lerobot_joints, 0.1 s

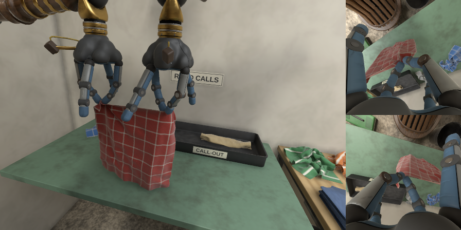R joints 35 98 -101 142 86 -77 46, 401 -67 328, 0 0 -100, 50 87 0, 0, tips 0 -8 179, 128 0 172, 0 11 181, -116 0 177. L joints 51 79 -94 146 80 -97 20, 400 141 327, 0 0 -100, -25 97 0, 0, tips 0 11 178, 116 0 177, 0 -8 178, -124 0 174. Torso joints 478. Base. Camera -42 -196 485, 90 22 -36, 26 -96 6
{"right_j1.pos": 35.4, "right_j2.pos": 97.6, "right_j3.pos": -101.2, "right_j4.pos": 141.5, "right_j5.pos": 85.9, "right_j6.pos": -77.2, "right_j7.pos": 45.6, "right_grip.pos": 0, "right_thumb_x.pos": 0.0, "right_thumb_y.pos": -8.0, "right_thumb_z.pos": 179.0, "right_index_x.pos": 128.0, "right_index_y.pos": 0.0, "right_index_z.pos": 171.7, "right_middle_x.pos": 0.2, "right_middle_y.pos": 10.7, "right_middle_z.pos": 181.0, "right_ring_x.pos": -115.9, "right_ring_y.pos": 0.0, "right_ring_z.pos": 176.7, "left_j1.pos": 50.6, "left_j2.pos": 78.6, "left_j3.pos": -93.6, "left_j4.pos": 145.8, "left_j5.pos": 80.5, "left_j6.pos": -97.4, "left_j7.pos": 19.5, "left_grip.pos": 0, "left_thumb_x.pos": 0.0, "left_thumb_y.pos": 11.4, "left_thumb_z.pos": 177.9, "left_index_x.pos": 115.6, "left_index_y.pos": -0.1, "left_index_z.pos": 177.3, "left_middle_x.pos": 0.4, "left_middle_y.pos": -8.4, "left_middle_z.pos": 177.9, "left_ring_x.pos": -123.7, "left_ring_y.pos": 0.1, "left_ring_z.pos": 174.4, "t1.pos": 477.7, "forward.pos": 0.0, "left.pos": 0.0, "turn_left.pos": 0.0}

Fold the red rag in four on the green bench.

{"right_j1.pos": 35.2, "right_j2.pos": 96.7, "right_j3.pos": -101.7, "right_j4.pos": 141.5, "right_j5.pos": 85.0, "right_j6.pos": -77.5, "right_j7.pos": 52.9, "right_grip.pos": 0, "right_thumb_x.pos": 0.0, "right_thumb_y.pos": 3.3, "right_thumb_z.pos": 172.8, "right_index_x.pos": 129.4, "right_index_y.pos": 0.0, "right_index_z.pos": 171.5, "right_middle_x.pos": -0.1, "right_middle_y.pos": -8.9, "right_middle_z.pos": 169.2, "right_ring_x.pos": -116.0, "right_ring_y.pos": 0.0, "right_ring_z.pos": 176.3, "left_j1.pos": 50.6, "left_j2.pos": 78.1, "left_j3.pos": -94.2, "left_j4.pos": 146.0, "left_j5.pos": 79.3, "left_j6.pos": -97.8, "left_j7.pos": 23.8, "left_grip.pos": 0, "left_thumb_x.pos": 0.0, "left_thumb_y.pos": 2.6, "left_thumb_z.pos": 172.8, "left_index_x.pos": 116.0, "left_index_y.pos": -0.1, "left_index_z.pos": 176.8, "left_middle_x.pos": 0.0, "left_middle_y.pos": 4.5, "left_middle_z.pos": 170.2, "left_ring_x.pos": -128.7, "left_ring_y.pos": 0.1, "left_ring_z.pos": 170.9, "t1.pos": 477.7, "forward.pos": 0.0, "left.pos": 0.1, "turn_left.pos": 0.0}
